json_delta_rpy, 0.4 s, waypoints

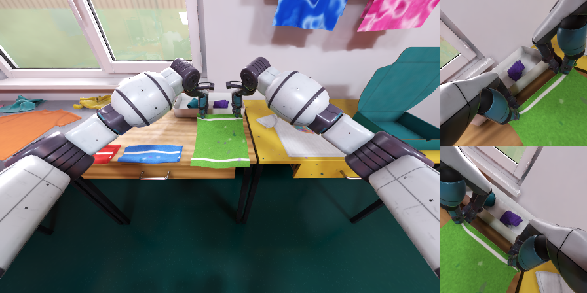R 947 -85 840, -1 1 -100, 99 16 -1, 0, tips 22 49 154, 30 65 155, 6 63 154. L 943 89 837, -1 0 -100, -99 16 1, 0, tips 22 -49 155, 31 -66 156, 6 -62 156. Base. Head 0 42. Camera 266 0 1220, 74 0 -67, 0 -100 0

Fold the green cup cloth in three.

{"right": {"position": {"x": -2.0, "y": 0.0, "z": -2.0}, "rotation": {"roll": 0.0, "pitch": -0.1, "yaw": 0.0}, "thumb": {"thumb_x": 0.2, "thumb_y": 12.8, "thumb_z": -4.4}, "index": {"index_x": -1.0, "index_y": -11.1, "index_z": -4.2}, "middle": {"middle_x": 0.2, "middle_y": -2.8, "middle_z": -1.4}}, "left": {"position": {"x": -2.0, "y": 0.0, "z": -2.0}, "rotation": {"roll": 0.0, "pitch": -0.3, "yaw": 0.0}, "thumb": {"thumb_x": 0.4, "thumb_y": -13.6, "thumb_z": -4.8}, "index": {"index_x": -1.5, "index_y": 8.7, "index_z": -4.0}, "middle": {"middle_x": 0.5, "middle_y": 5.6, "middle_z": -2.8}}, "base": {"forward": 0.0, "left": 0.7, "turn_left": 0.0}, "head": {"pan": -0.3, "tilt": 0.2}}
